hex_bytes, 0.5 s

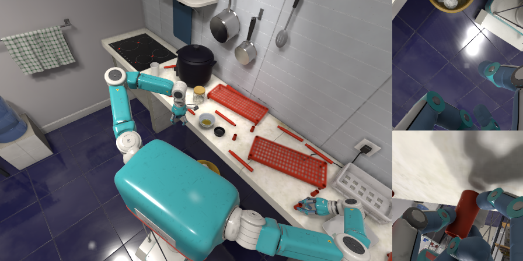R 591 970 325, -63 72 30, -49 -7 -87, 17, tips 0 -12 123, 33 0 123, 0 19 127, 17 0 79. L -43 821 736, 0 100 -1, 66 0 -75, 57, tips 0 35 123, -17 0 79, 0 -35 123, -33 0 123. Base. Camera 1021, 5 78 63, 100 -6 0

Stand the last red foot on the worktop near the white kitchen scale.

84483C8627F786180DFA78008008008008008008008008008008008008008008008008008008DB800800800800800800800800800800800800800800800
